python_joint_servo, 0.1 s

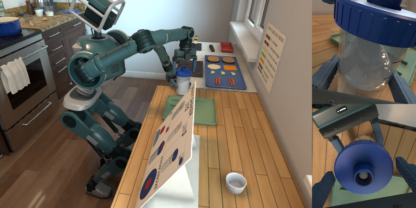R joints 120 -3 -112 63 -53 85 123, 492 54 144, 0 0 -100, 90 43 0, 104. L joints 80 56 -103 117 140 9 116, 492 55 53, 55 -81 -20, -83 -56 0, 77. Torso joints 245. Base. Camera 544 -1151 643, -15 84 -52, 98 18 1
right.servo_j([2.087, -0.056, -1.953, 1.097, -0.925, 1.486, 2.153])
right.gripper.move(0.104)
left.servo_j([1.395, 0.973, -1.793, 2.050, 2.445, 0.160, 2.033])
left.gripper.move(0.077)
torso.move(0.245)
base.move(0.000, 0.000, 0.000)

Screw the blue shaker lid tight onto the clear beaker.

right.servo_j([2.116, -0.052, -1.933, 1.057, -0.910, 1.540, 2.122])
left.servo_j([1.399, 0.973, -1.796, 2.052, 2.447, 0.162, 2.033])
left.gripper.move(0.067)
